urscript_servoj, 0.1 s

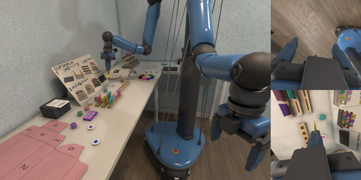R joints -7 9 110 0 -111 -43, 495 -162 185, 14 2 -99, 76 -64 10, 1. L joints 64 27 77 0 -104 -64, 307 677 146, 0 0 -100, 0 -100 0, 94. Torso joints 773. Base. Camera 626 856 473, -28 -86 -43, -94 34 -7
servoj([-0.1264, 0.1511, 1.9283, 0.0027, -1.9353, -0.7539]) # right
rq_move(254) # right
servoj([1.1131, 0.4691, 1.3411, 0.0003, -1.8110, -1.1130]) # left
rq_move(0) # left
set_torso([0.773])
set_base([0.000, 0.000, 0.0000])

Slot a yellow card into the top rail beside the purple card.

servoj([-0.0283, 0.0443, 2.0739, -0.0049, -1.9228, -0.8491]) # right
rq_move(255) # right
